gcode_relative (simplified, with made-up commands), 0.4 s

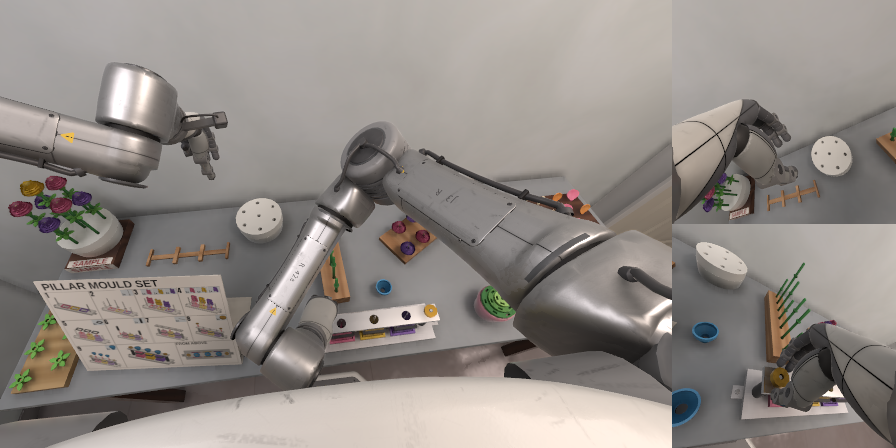R 302 19 118, 0 -1 -100, 92 -40 0, 35, tips 14 25 134, 25 76 136, 7 76 135, -11 43 71. L 584 211 382, 0 0 -100, -98 -17 0, 40, tips 14 -23 134, 25 -79 136, 6 -79 135, -11 -43 71. Base. Head -6 55. Camera 127 -6 785, 56 -6 -82, -11 -99 0

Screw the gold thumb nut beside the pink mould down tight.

T1 G91 G1 X0.4 Y1.4 Z0.5 A-0.1 B0.1 C-0.8 S25.8
T1 M100 (thumb) 1.4 5.3 0.3
T1 M100 (index) 0.0 -6.2 0.0
T1 M100 (middle) 0.0 -4.3 -0.2
T2 G91 G1 X0.0 Y0.0 Z0.0 A0.0 B0.0 C0.0 S40.0
